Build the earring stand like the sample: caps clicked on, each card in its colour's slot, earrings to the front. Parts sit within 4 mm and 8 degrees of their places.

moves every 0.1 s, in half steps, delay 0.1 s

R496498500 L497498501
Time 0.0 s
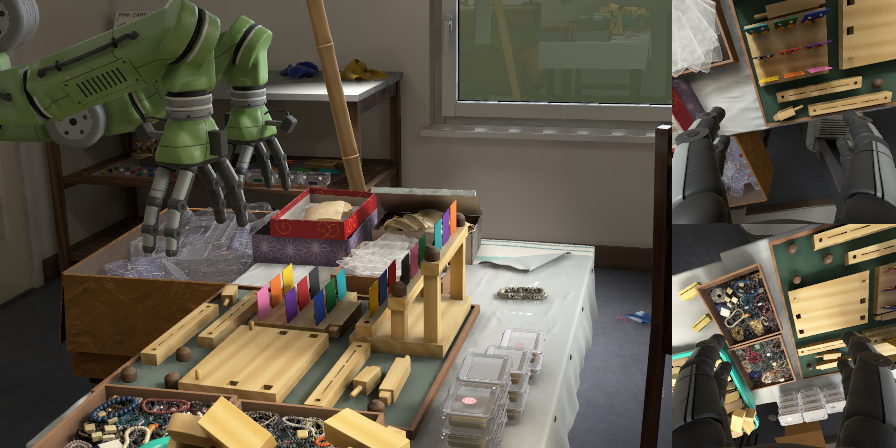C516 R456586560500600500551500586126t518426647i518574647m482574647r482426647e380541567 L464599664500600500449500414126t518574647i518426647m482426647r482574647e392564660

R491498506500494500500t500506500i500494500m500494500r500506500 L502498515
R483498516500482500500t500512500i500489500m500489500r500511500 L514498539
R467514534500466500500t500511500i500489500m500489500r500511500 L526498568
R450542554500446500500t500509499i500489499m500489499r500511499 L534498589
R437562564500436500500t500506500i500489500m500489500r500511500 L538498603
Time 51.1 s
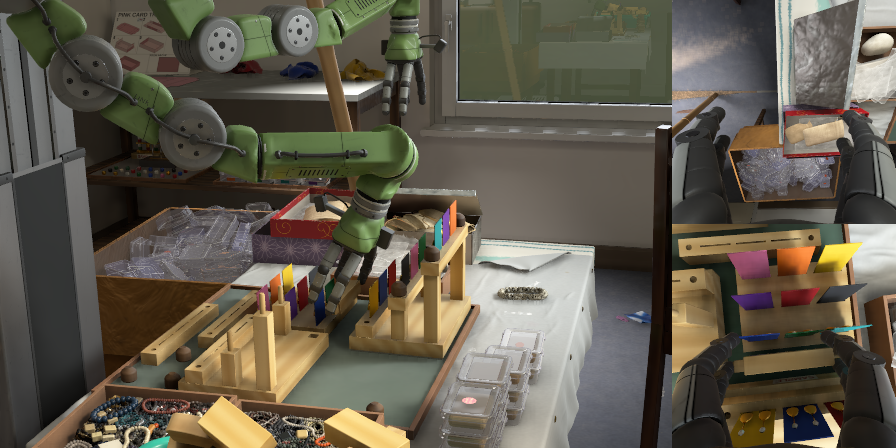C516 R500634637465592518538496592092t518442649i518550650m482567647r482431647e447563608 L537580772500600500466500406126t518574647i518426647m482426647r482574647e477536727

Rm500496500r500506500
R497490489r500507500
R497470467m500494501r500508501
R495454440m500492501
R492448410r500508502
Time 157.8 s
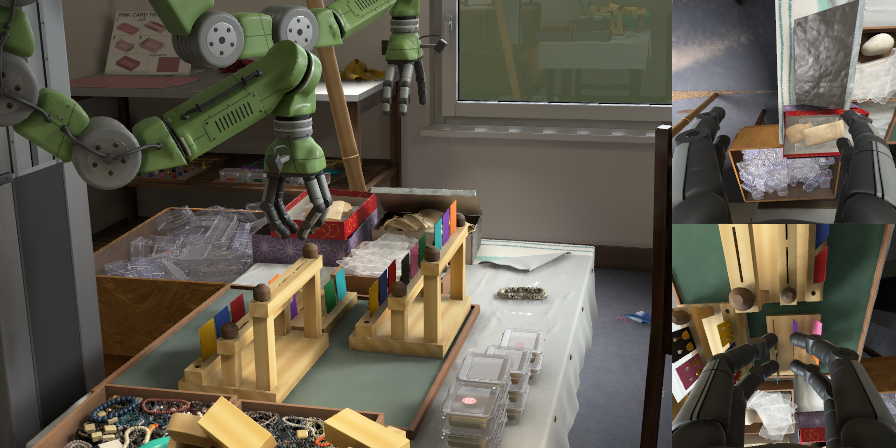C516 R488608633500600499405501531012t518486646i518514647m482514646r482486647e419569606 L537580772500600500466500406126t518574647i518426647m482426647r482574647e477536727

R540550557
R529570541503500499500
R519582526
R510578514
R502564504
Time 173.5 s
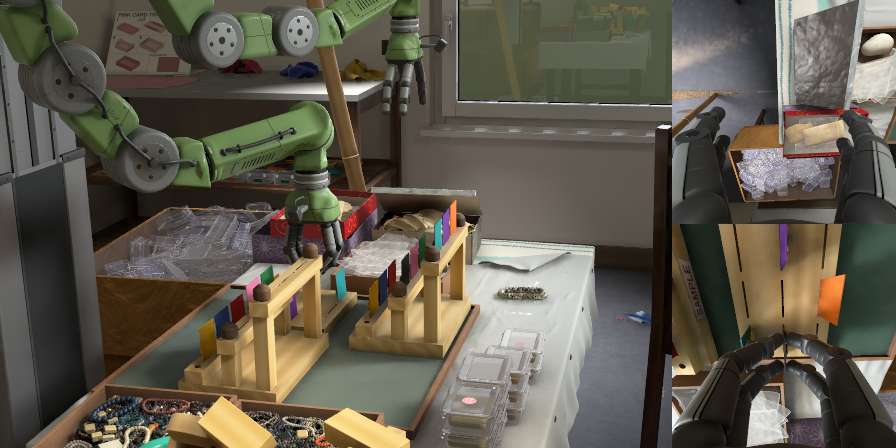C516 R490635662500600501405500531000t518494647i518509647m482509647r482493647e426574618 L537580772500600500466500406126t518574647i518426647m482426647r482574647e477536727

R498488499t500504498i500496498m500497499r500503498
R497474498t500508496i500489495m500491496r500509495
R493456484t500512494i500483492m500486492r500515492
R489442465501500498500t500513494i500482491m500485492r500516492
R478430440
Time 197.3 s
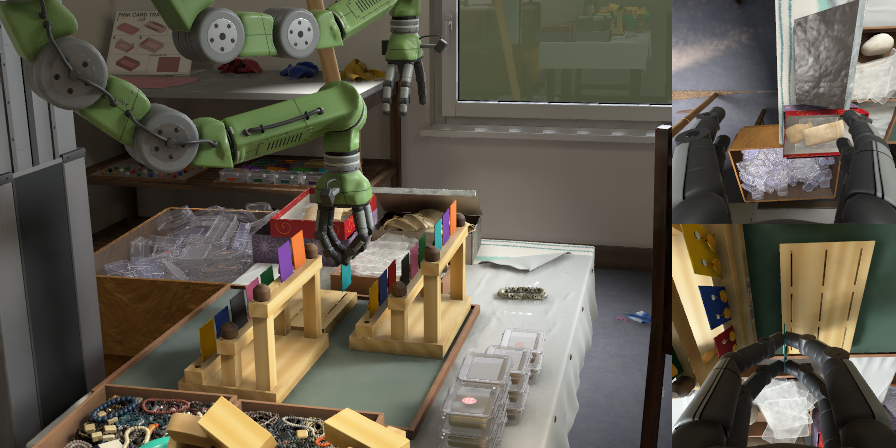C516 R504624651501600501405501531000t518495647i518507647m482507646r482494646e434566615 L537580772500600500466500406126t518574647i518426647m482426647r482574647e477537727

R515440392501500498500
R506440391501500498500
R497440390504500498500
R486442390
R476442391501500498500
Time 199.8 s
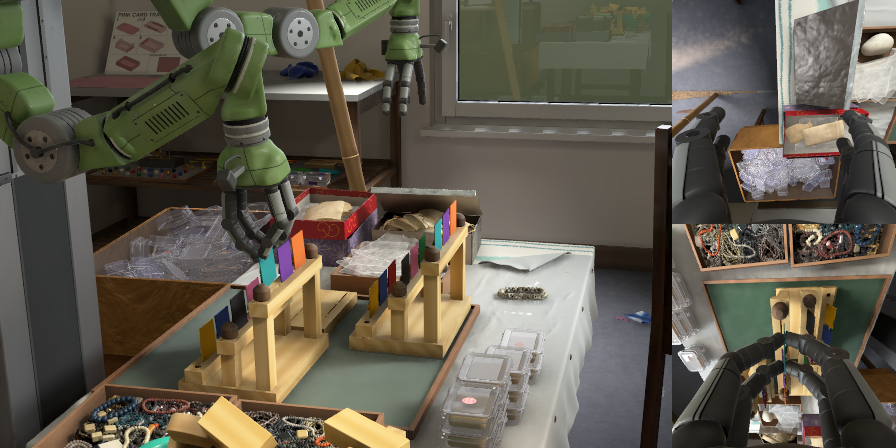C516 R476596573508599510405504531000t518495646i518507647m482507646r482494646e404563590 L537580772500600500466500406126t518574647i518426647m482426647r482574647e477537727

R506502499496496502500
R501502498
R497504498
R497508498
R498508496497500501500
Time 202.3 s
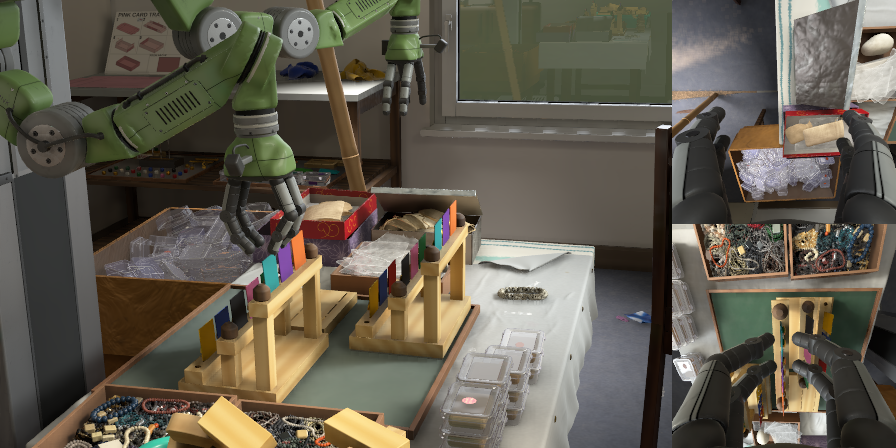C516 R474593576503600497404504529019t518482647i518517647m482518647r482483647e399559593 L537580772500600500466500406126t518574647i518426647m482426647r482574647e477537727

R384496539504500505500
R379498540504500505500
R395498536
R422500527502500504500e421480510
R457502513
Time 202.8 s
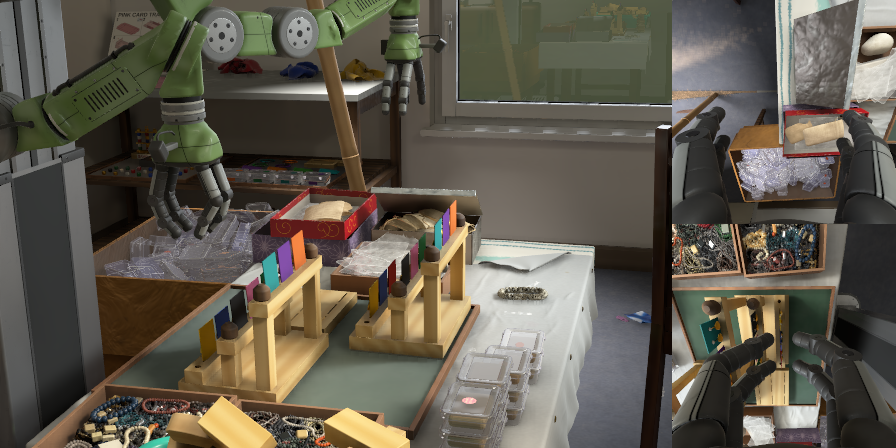C516 R448592585501600499404502529020t518482647i518518647m482518647r482482647e376557597 L536580772500600500466500406126t518574647i518426647m482426647r482574647e477537727

hold
hold
R498500499502500501500
hold
R496500500
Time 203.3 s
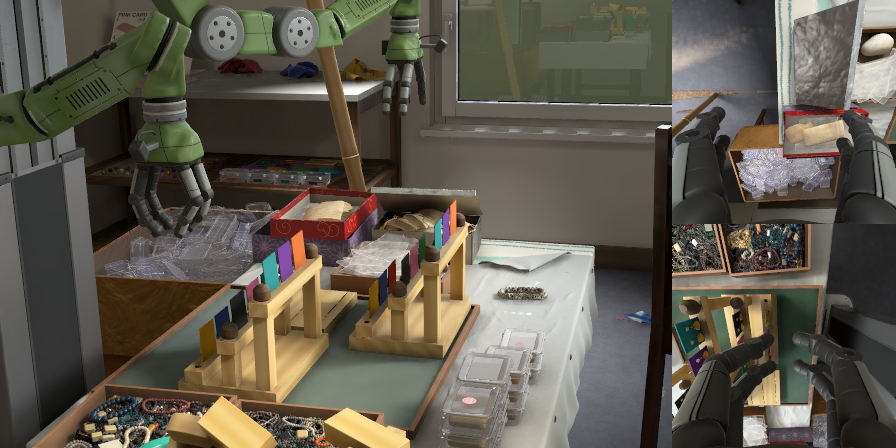C516 R443592587500600500404500529020t518482647i518518647m482518647r482482647e371555598 L537580772500600500466500406126t518574647i518426647m482426647r482574647e477537727

hold
hold
hold
hold
hold
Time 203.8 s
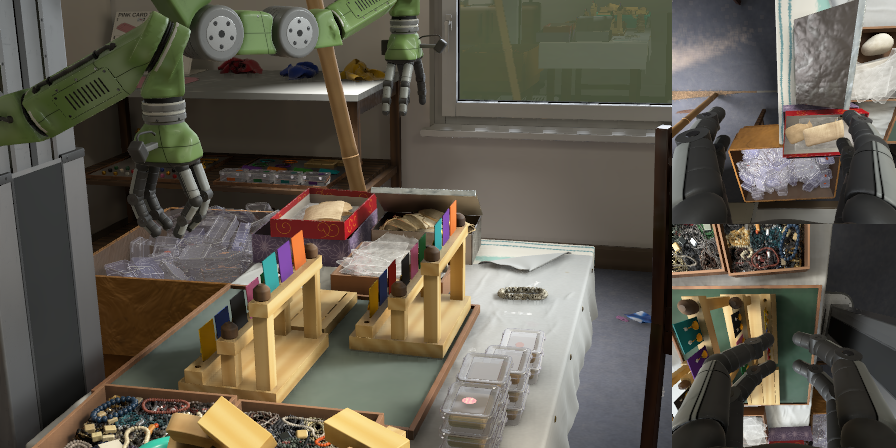C516 R442592587500600500404500529020t518482647i518518647m482518647r482482647e371555598 L537580772500600500466500406126t518574647i518426647m482426647r482574647e477537727

hold
hold
hold
hold
hold
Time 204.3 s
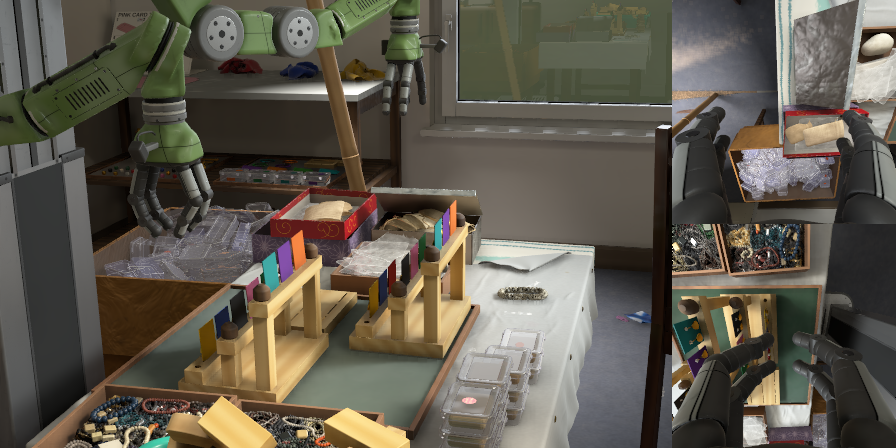C516 R442592587500600500404500529020t518482647i518518647m482518647r482482647e371555598 L537580772500600500466500406126t518574647i518426647m482426647r482574647e477537727

done
